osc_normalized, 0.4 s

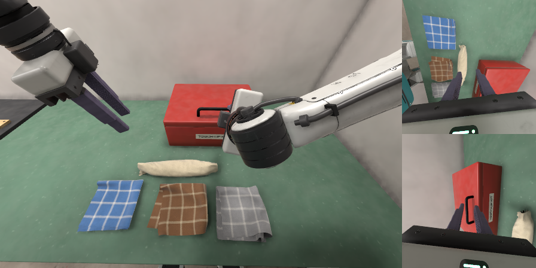R 494 -88 1009, 85 -5 -52, -50 19 -84, 31. L 413 191 1061, 21 -20 -96, 96 24 16, 43. Base. Head 0 46. Camera 151 0 1278, 70 0 -72, 0 -100 0

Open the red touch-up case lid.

[0.138, 0.109, -0.070, -0.211, -0.264, 0.157, 0.56, 0.000, 0.000, 0.000, 0.000, 0.000, 0.000, 0.32, 0.000, 0.000, 0.000, 0.000, 0.000]
